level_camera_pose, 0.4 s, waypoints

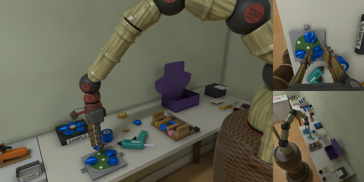R -183 498 691, 1 100 0, -54 1 84, 38. Base. Camera 564, -1 35 94, 100 3 0
R454624423501600500446501584038 B500500500

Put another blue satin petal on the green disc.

R454632422501600500446501584056
